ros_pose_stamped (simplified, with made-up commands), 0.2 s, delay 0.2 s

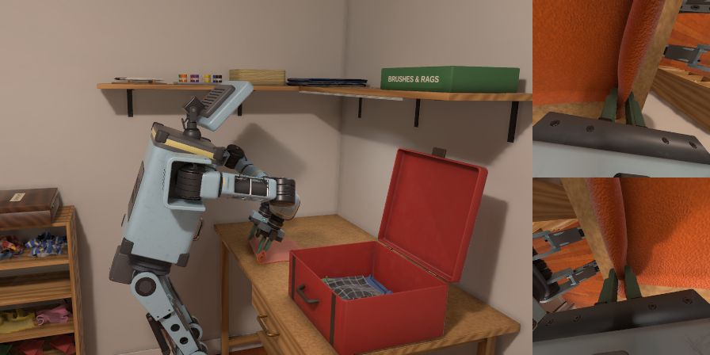R 366 29 41, -44 0 -90, 90 -1 -44, 13. L 376 209 40, -44 0 -90, -90 0 44, 15. Base. Camera -142 -1782 767, 27 94 -21, 96 -28 2
right_pose: {position: {x: 0.3665, y: 0.0290, z: 0.0414}, orientation: {x: -0.692, y: -0.685, z: 0.161, w: 0.159}}
right_gripper: {position: 0.0135}
left_pose: {position: {x: 0.3756, y: 0.2091, z: 0.0397}, orientation: {x: 0.688, y: -0.690, z: -0.158, w: 0.160}}
left_gripper: {position: 0.0149}
base: {forward: 0.0000, left: 0.0000, turn_left: 0.000}

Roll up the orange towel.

right_pose: {position: {x: 0.3750, y: 0.0302, z: 0.0382}, orientation: {x: -0.672, y: -0.665, z: 0.232, w: 0.228}}
right_gripper: {position: 0.0127}
left_pose: {position: {x: 0.3844, y: 0.2093, z: 0.0352}, orientation: {x: 0.667, y: -0.670, z: -0.228, w: 0.231}}
left_gripper: {position: 0.0134}
